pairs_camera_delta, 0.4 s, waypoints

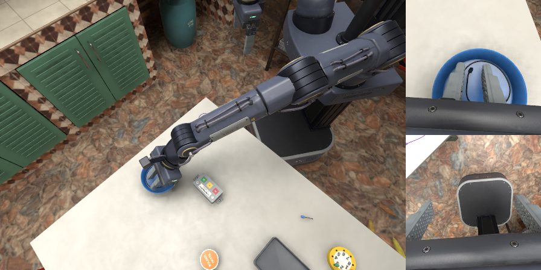R 120 -304 709, 3 45 89, -19 -88 44, 110. L -158 145 733, -51 59 62, -42 -81 42, 22. Camera 751, -3 -45 -89

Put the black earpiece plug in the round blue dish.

R: position x=+0 y=+0 z=+0 rotation rx=-0.1 ry=+0.0 rz=+0.0 | L: position x=+56 y=-56 z=-82 rotation rx=+5.7 ry=+10.6 rz=-5.6
